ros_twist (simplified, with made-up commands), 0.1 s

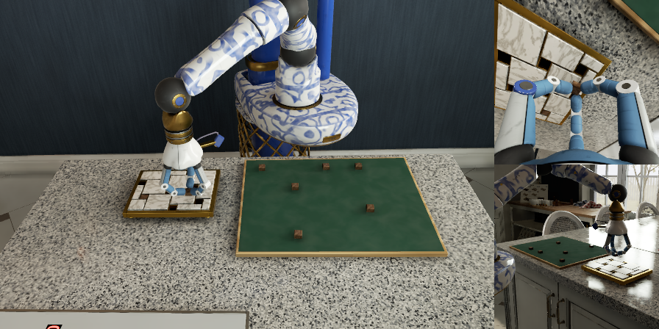R 389 -434 55, 2 0 -100, 92 -40 2, 15, tips 0 -16 132, 14 8 132, -14 7 133. Base. Camera 1227 -547 694, -79 25 -56, 33 94 -5

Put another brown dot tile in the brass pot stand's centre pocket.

twist: {linear: {x: -0.139, y: -0.096, z: -0.013}, angular: {x: 0.06, y: -0.02, z: 0.06}}
gripper: {position: 0.000}
thumb: {thumb_x: 0.000, thumb_y: 0.000, thumb_z: 0.000}
index: {index_x: 0.000, index_y: 0.000, index_z: 0.000}
middle: {middle_x: 0.000, middle_y: 0.000, middle_z: 0.000}
cmd_vel: {linear: {x: 0.000, y: 0.000}, angular: {z: 0.00}}
